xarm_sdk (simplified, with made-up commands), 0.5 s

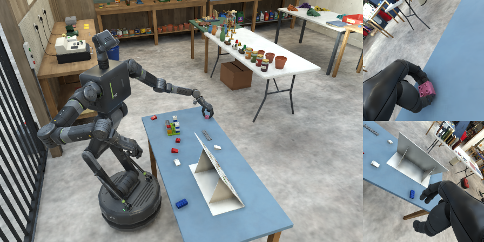R 420 -419 367, 0 0 -100, 82 58 0, 48, tips 14 15 124, 24 78 125, 6 78 125, -10 40 66, -22 39 60. L 480 576 20, 0 0 -100, -99 -13 0, 26, tips 15 -25 124, 25 -65 125, 7 -66 125, -10 -40 60, -21 -40 54. Base. Camera 1087 -1237 1260, -35 75 -56, 91 41 -3
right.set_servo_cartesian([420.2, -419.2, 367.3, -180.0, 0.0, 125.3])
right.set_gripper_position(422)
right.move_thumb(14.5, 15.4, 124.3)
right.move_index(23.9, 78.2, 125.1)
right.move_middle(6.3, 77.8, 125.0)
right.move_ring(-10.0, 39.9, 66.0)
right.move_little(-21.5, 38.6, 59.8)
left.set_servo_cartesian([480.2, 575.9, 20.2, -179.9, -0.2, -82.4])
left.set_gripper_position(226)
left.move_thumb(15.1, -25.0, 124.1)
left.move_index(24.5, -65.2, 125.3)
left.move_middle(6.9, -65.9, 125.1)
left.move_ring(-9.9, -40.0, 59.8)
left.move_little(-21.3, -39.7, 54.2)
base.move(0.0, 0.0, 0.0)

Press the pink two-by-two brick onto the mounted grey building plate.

right.set_servo_cartesian([420.3, -419.1, 367.3, -180.0, 0.0, 125.3])
right.set_gripper_position(426)
right.move_thumb(14.6, 15.6, 124.3)
right.move_index(23.9, 77.6, 125.1)
right.move_middle(6.2, 77.5, 124.9)
right.move_ring(-10.0, 39.8, 66.0)
right.move_little(-21.3, 38.6, 59.8)
left.set_servo_cartesian([477.0, 571.8, 100.7, -180.0, -0.1, -98.7])
left.set_gripper_position(93)
left.move_thumb(18.9, -58.4, 111.1)
left.move_index(21.8, -48.2, 119.3)
left.move_middle(5.1, -50.7, 117.9)
left.move_ring(-9.9, -41.0, 56.8)
left.move_little(-21.3, -40.7, 52.2)
